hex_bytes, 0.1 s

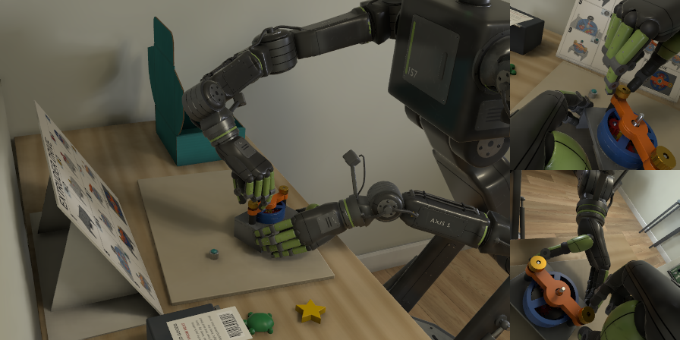R 23 618 1011, 1 100 0, 87 -1 -50, 16, tips 15 25 124, 15 69 125, 6 44 74, -10 40 66, -22 40 59. L 82 681 1025, -62 53 57, 68 1 73, 96, tips 17 17 121, 23 -111 121, 6 -110 125, -11 -103 123, -28 -104 103. Base. Camera 1529, 2 48 88, 100 -5 0

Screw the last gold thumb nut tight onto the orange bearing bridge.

805800807800800800D77800800800800800800800800800800800800800800800800800800800800800000800800800800800800800800800800800800800800800800800800
